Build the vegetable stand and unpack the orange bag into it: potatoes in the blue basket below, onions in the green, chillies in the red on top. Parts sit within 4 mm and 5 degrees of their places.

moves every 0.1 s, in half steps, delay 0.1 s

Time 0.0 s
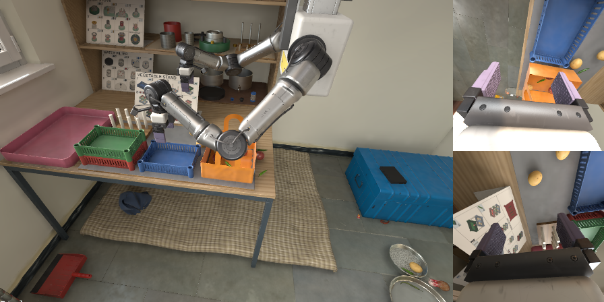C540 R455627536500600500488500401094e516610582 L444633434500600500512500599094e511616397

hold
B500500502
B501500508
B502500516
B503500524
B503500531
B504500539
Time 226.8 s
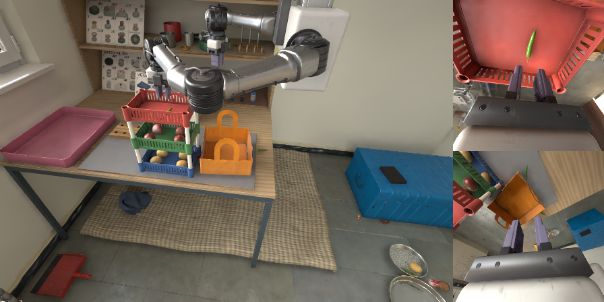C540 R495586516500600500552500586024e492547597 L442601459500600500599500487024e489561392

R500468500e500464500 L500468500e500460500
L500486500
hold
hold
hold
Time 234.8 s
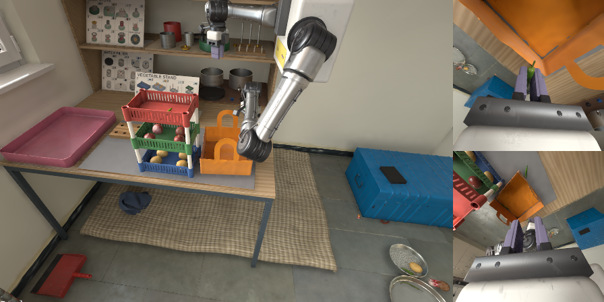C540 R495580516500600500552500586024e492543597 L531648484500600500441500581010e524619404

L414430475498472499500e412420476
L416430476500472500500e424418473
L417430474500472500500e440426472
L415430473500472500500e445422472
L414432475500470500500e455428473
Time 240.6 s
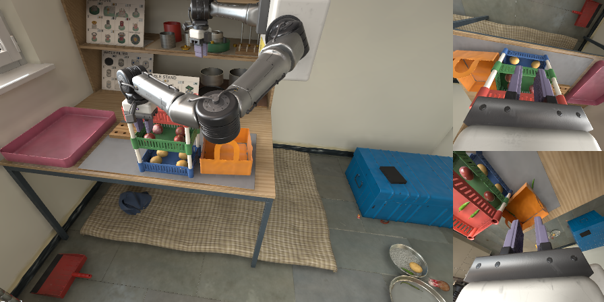C540 R475580518500600500552500585024e474543600 L433613413500600500401500514024e499570365

hold
hold
hold
hold
hold
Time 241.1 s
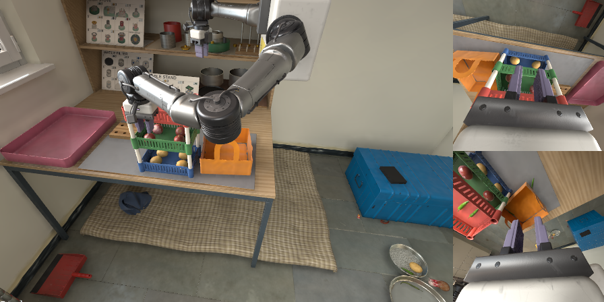C540 R477580519500600500552500585024e475543600 L434614413500600500401500514024e500570365

hold
R501522503498502499503
R503550504499504497500
R506580505498506495500
R505598507495508493495
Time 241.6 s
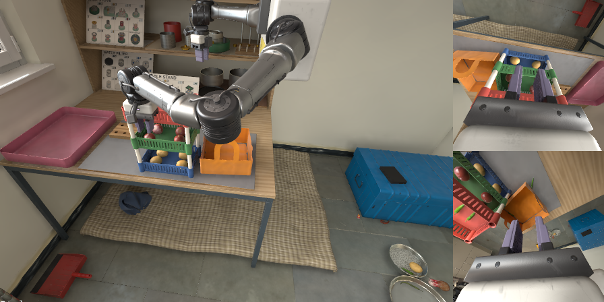C540 R477592519503600499555500584027e476549601 L434614413500600500401500514024e500570365

R507610508493512492500
R507614508492514489500
R508614506492516489505
R507614508490516488500
R507614508489516490500
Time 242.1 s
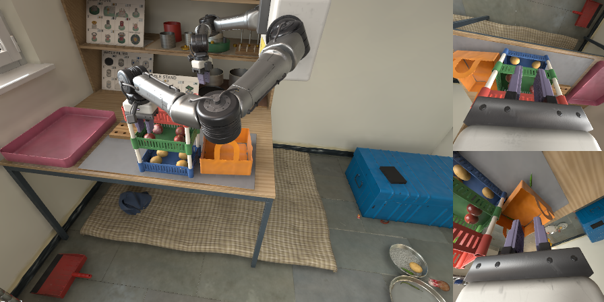C540 R479619521511599491564500577022e483569606 L434614413500600500401500514024e500570365

R507614508489516490500e534556517
R507612508489516490500e534554513
R507612508489516490500
R507612508491516491500
R505612507490514493500
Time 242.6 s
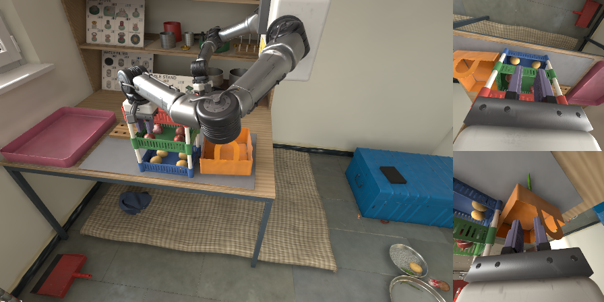C540 R481652523519596479576499566022e492584609 L434614413500600500401500514024e500570365

R504606506492512494500
R505596507493510496500
R504576506495506497500
R503556504496504498500
R501530503
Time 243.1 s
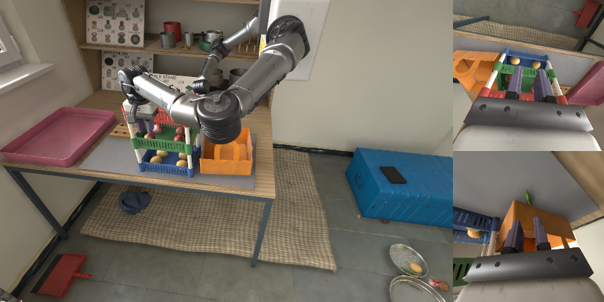C540 R482673525521594473580500561022e498595607 L434614413500600500401500514024e500570365

hold
R499500502
hold
R501502498
R505520498498492499500
R511544496498486499500
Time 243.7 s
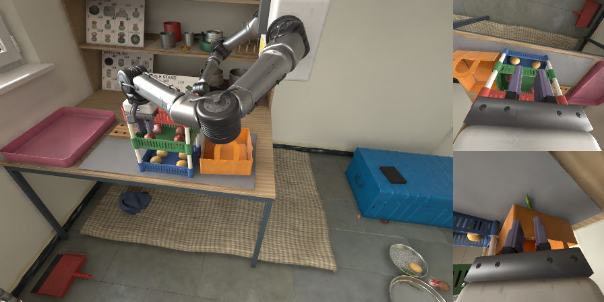C540 R482674525521594473579500561022e499596606 L434614413500600500401500514024e500570365

R517564488500490500500
R519574480
R517568479e505532464
R513552484
R506530483
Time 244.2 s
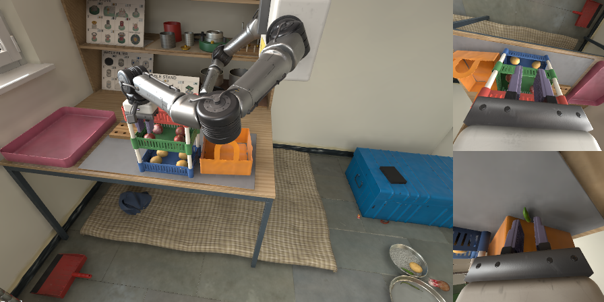C540 R486690521523594474576500566022e500604598 L434614413500600500401500514024e500570365

R504518479
R503512481
R503514490
R504516497
R504514497
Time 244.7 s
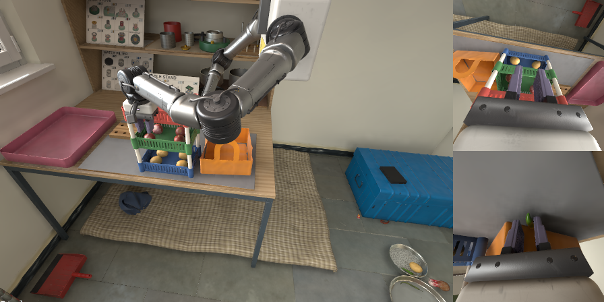C540 R487696517522594474576500565022e500607594 L434614413500600500401500514024e500570365

R504508497
hold
hold
hold
hold
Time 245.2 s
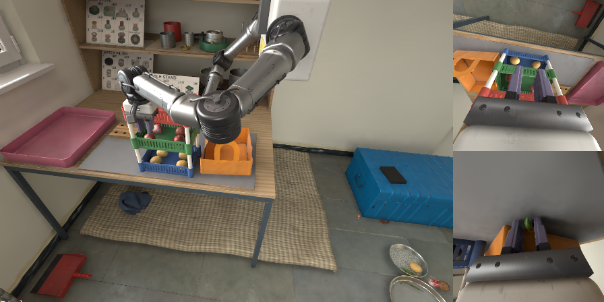C540 R488697517522594474576500565022e501608593 L434614413500600500401500514024e500570365

hold
R500500500500498500486
hold
R498500499500500500500
hold
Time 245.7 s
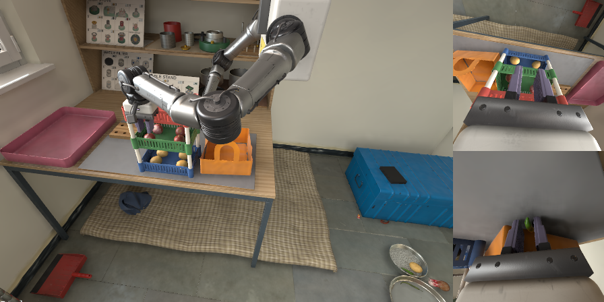C540 R488697517523594474575500566013e500608593 L434614413500600500401500514024e500570365

hold
hold
R500502500500500500497
hold
hold
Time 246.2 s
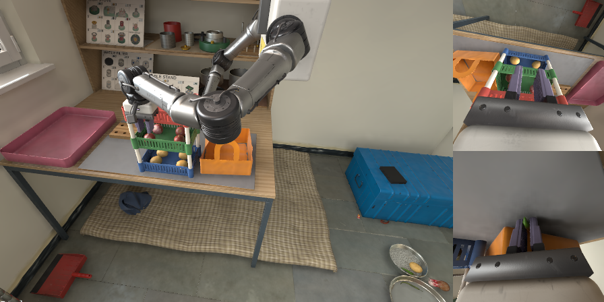C540 R487697517523594474575500566010e500608593 L434614413500600500401500514024e500570365

hold
hold
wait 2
R496480509
R489454517
R478426525502502501500
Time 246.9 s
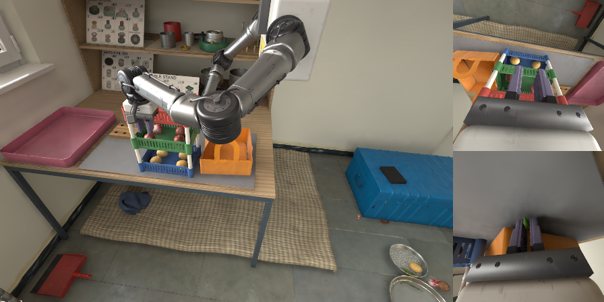C540 R486690519522594474575500566010e500605596 L434614413500600500401500514024e500570365

R473408527504506502500
R464396518510512507500
R461394507520518514500
R454394493529524522500
R453396487537526525500e446454473
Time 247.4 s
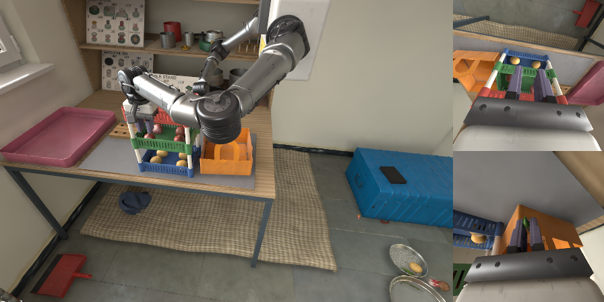C540 R476663522508599488585500553010e494593603 L434614413500600500401500514024e500570365

R452396480531528518500
R452396476520530510500
R454396472510532503500
R457398469502532501500
R455398464500532500500
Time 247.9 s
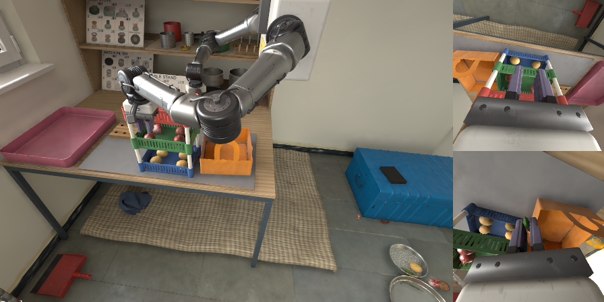C540 R465639516500600500595500531010e482583596 L434614413500600500401500514024e500570365

R455400464500532500500
R453402461495530497500
R453404456486530497500
R450408448470530498500
R447416435455530500500
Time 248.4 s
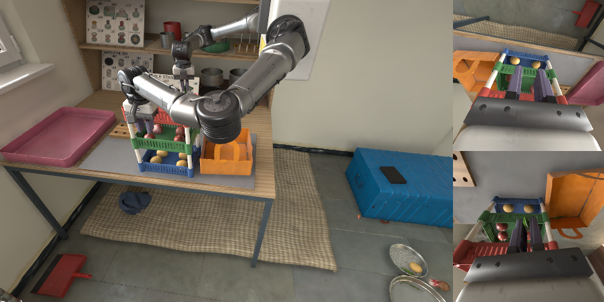C540 R452611503500599484600500501010e475574588 L434614413500600500401500514024e500570365

R445436423457526501500e488498471
R443458409470520501500e479498444
R443484400484512501500e473498417
R446508399493508501500e476500405
R452534404
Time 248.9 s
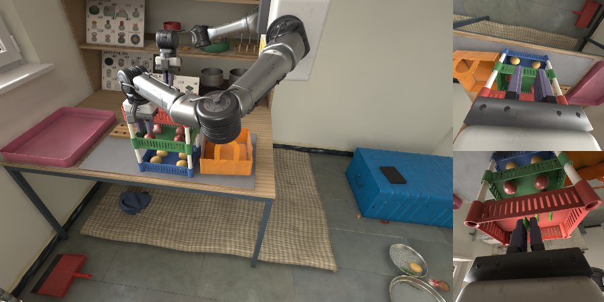C540 R438604482497594466599499487010e470574572 L434614413500600500401500514024e500570365

R459552412
R472568430
R486572453
R494562472
R496544485
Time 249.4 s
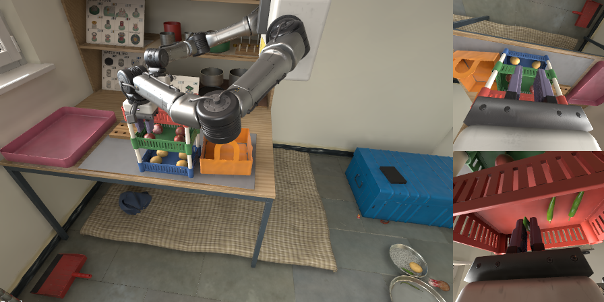C540 R432619466496594466599499486010e470579554 L434614413500600500401500514024e500570365

R499524493
hold
R499502502499500502500
hold
R500500500
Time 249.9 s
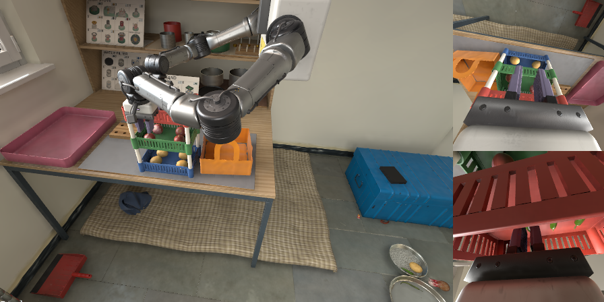C540 R432622465495594466599500486010e471581554 L434614413500600500401500514024e500570365

R500500500500500500514
R500500500
hold
hold
hold
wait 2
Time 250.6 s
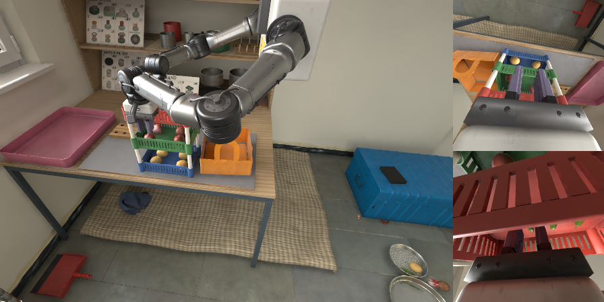C540 R432622465495594466599500486024e471581554 L434614413500600500401500514024e500570365

hold
R501478507500500500540
R506454514500502500540
R529436519504512500540
R559434516510524498540
R587444506513536496540e491476513
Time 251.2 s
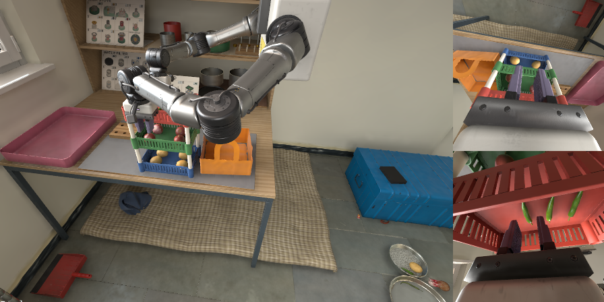C540 R436613468493594468598500481040e469577558 L434614413500600500401500514024e500570365

R602460498514544494540
R611474493515548492539
R615482490516548490500
R616492487516550490500e504508453
R616504487515552488500e500494451
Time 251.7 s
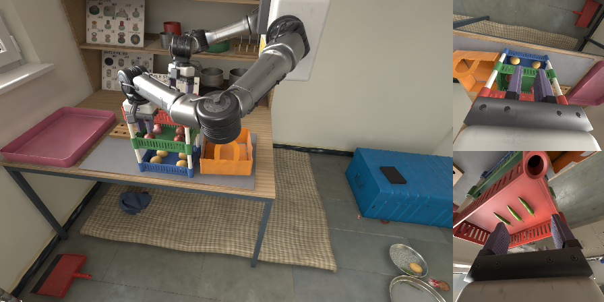C540 R463604467489598484583500444085e469576553 L434614413500600500401500514024e500570365

R614524488514552485500e498490454
R603546491513552484500e504504457
R581574496512548486500e516538472
R557598502509542487500e526562488
R537610507506534487500
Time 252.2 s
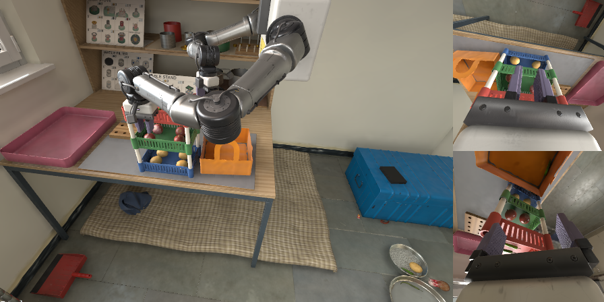C540 R488615465497600499550500413092e471581544 L434614413500600500401500514024e500570365

R522614509504530488500
R514614507503528490500
R512614508503526490500
R509614509502524492500
R508614511502524492500
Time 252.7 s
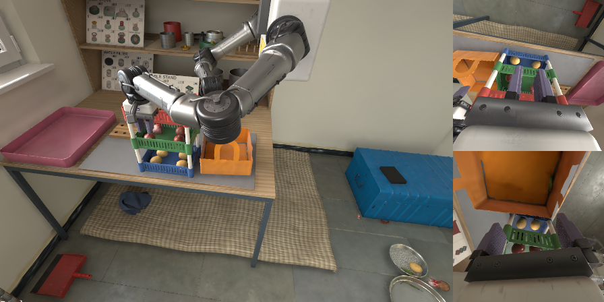C540 R493648467508600502523500403092e481599547 L434614413500600500401500514024e500570365

R506608510501522494500
R504596509501520494500
R504578506500516496500
R502558505500512496500
R501530503
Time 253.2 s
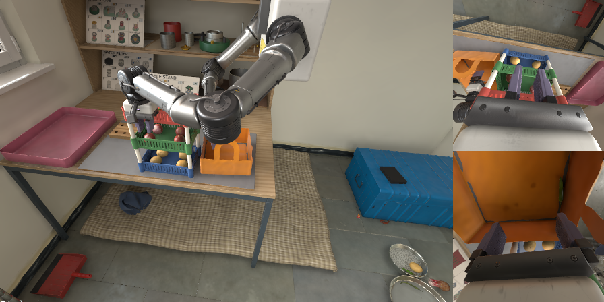C540 R494670469513599501507500400092e490610549 L434614413500600500401500514024e500570365

hold
R500500500
hold
hold
R500498500500502500500
R506508496499500506500
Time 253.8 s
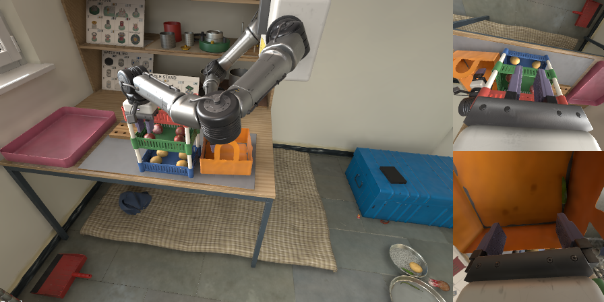C540 R494673469514599501506500400092e491610549 L434614413500600500401500514024e500570365

R515524492499498515500
R522542488497496523500
R517552493497494528500
R508556497497494532500
R501556498496494534500
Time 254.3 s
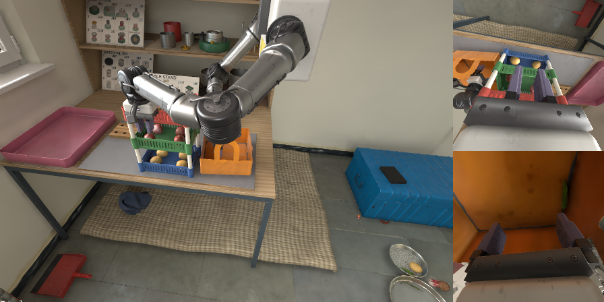C540 R498683468493600499509500400092e496615546 L434614413500600500401500514024e500570365

R499550493495496531500
R500540487496496525500
R501526476498498517500e516506468
R503516468
R503506463
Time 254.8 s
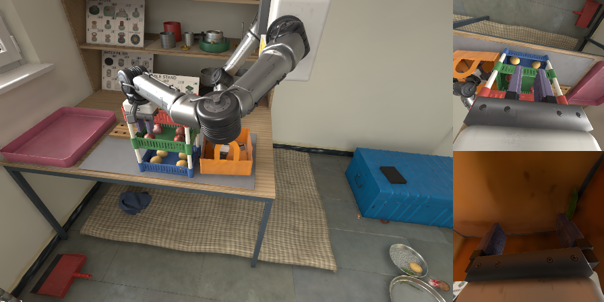C540 R498692464475597497512500401092e501618540 L434614413500600500401500514024e500570365

R504502466
R505500473
R504502479
R502502487
hold
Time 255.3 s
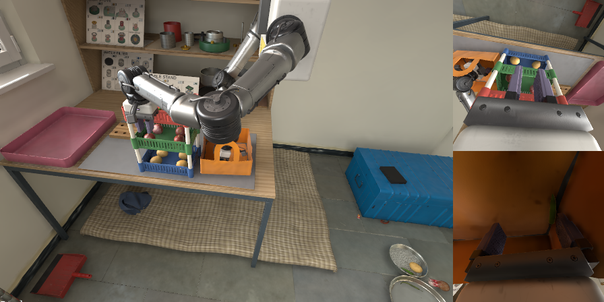C540 R499693457475597497512500401092e504618533 L434614413500600500401500514024e500570365

hold
hold
hold
R498508499
R498518499
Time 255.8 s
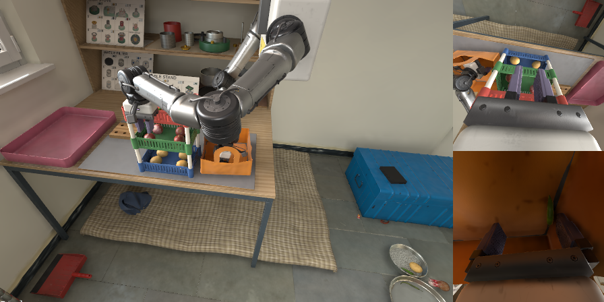C540 R499693456475597497512500401092e504618533 L434614413500600500401500514024e500570365

R501518498
R503514499
hold
hold
hold
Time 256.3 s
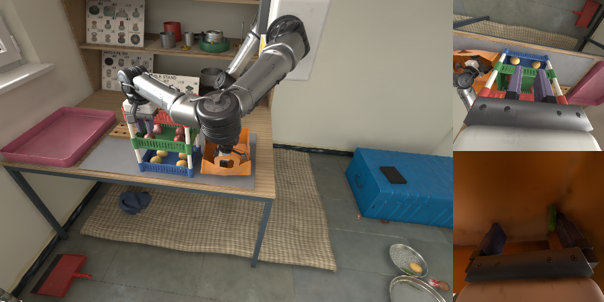C540 R499697456475597497512500401092e505619532 L434614413500600500401500514024e500570365

hold
hold
hold
hold
R500502500500500500490
R500502500500500500490
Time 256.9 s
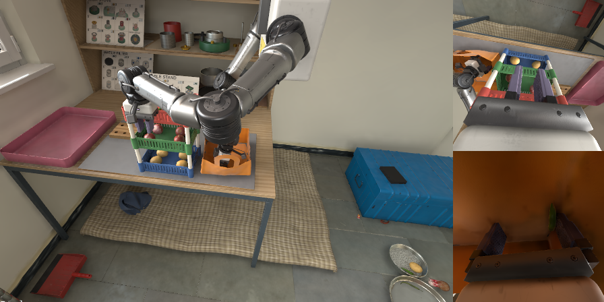C540 R499697456475597496512499401092e505619532 L434614413500600500401500514024e500570365

R500500500500500500490
R500500500502500501490
R500500500500500500490
R500500500500500500490
R500500500500500500490
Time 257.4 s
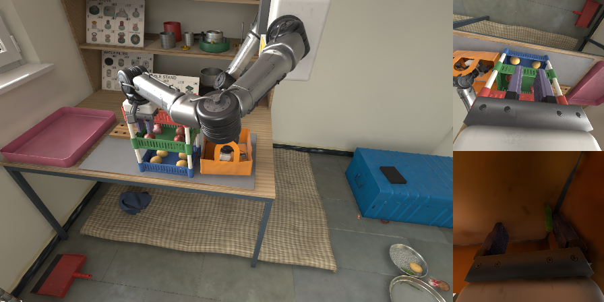C540 R499697456475597497512500401073e505619532 L434614413500600500401500514024e500570365

R500500500500500500460
R500500500500500500460
R500500500500500500460
R500500500500500500460
R500500500500500500460
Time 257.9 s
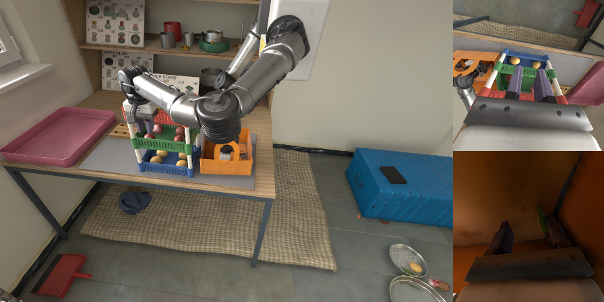C540 R499697456474597497512500401047e506619532 L434614413500600500401500514024e500570365

R500500500500500500460
R500500500500500500465
hold
hold
hold
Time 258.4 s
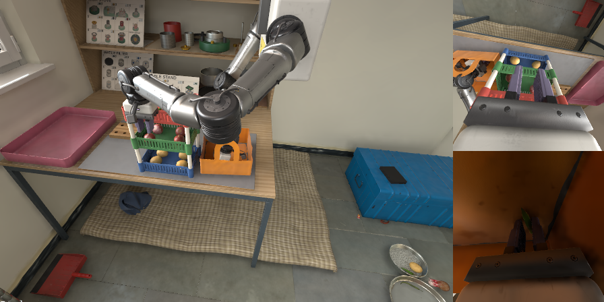C540 R499697456474597497512500401009e506619532 L434614413500600500401500514024e500570365

hold
hold
R500500500500500500497
hold
hold
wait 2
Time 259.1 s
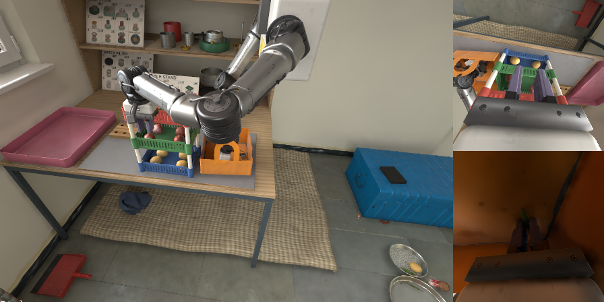C540 R499697456474597497512500401009e505619532 L434614413500600500401500514024e500570365

hold
R498492513e487494512
R495482527e477492529
R494468544
R492458552
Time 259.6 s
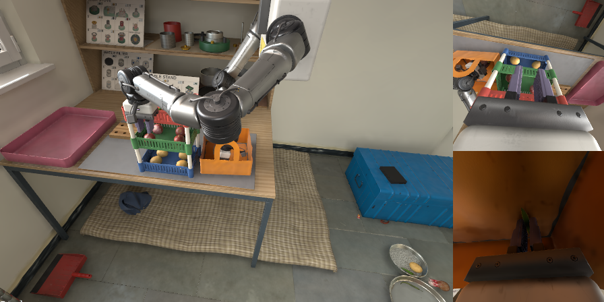C540 R498693461474597497512500401009e502618538 L434614413500600500401500514024e500570365

R492446552500496500500
R491436545500492500500
R493436532500488500500e461472541
R495446520500488500500e467472526
R496470507502492501500
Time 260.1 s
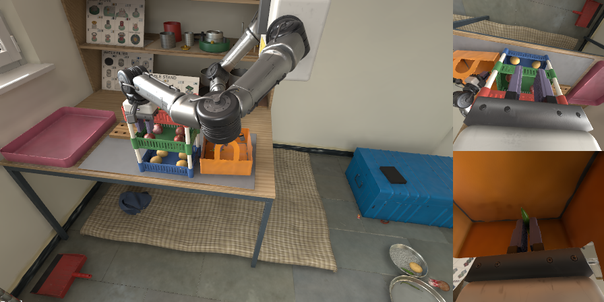C540 R496678471475597494519499402009e493612551 L434614413500600500401500514024e500570365

R499490502
hold
hold
hold
R496478498500492500500
R493454496500484500500
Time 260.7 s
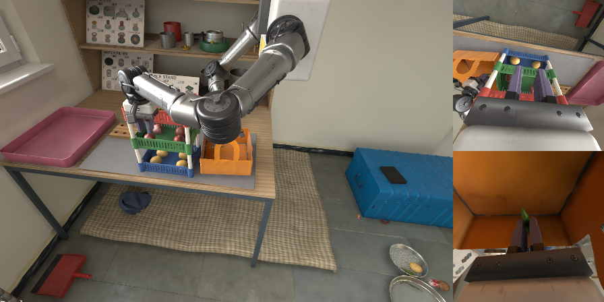C540 R496677471474597495521500402008e491611551 L434614413500600500401500514024e500570365

R487424495500474500500
R486406493500468500500e450444506
R484394492500464500500e445432503
R482392491500462500500e447430503
R481392493501462498500e453428505
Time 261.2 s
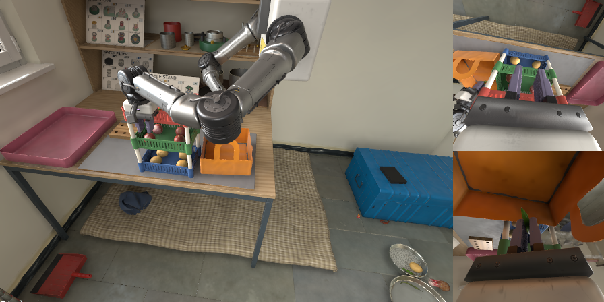C540 R493654470477596488546500411009e479596553 L434614413500600500401500514024e500570365

R481394493501462498500e455424504
R477394493500460500500
R472394493500460500500
R467396495500460500500
R460398495500460500500
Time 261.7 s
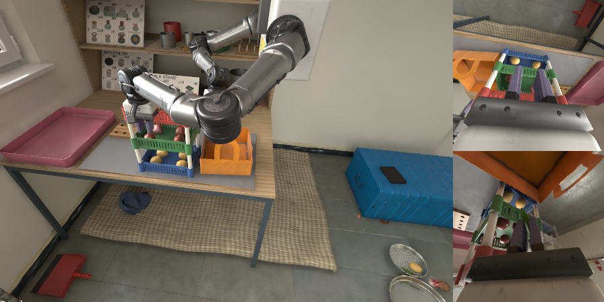C540 R487626468483597481574500433009e469576555 L434614413500600500401500514024e500570365

R448404496500460500500
R437414497500462500500
R421434501500466500500
R407452502500470500500
R397474504500476500500e495466515
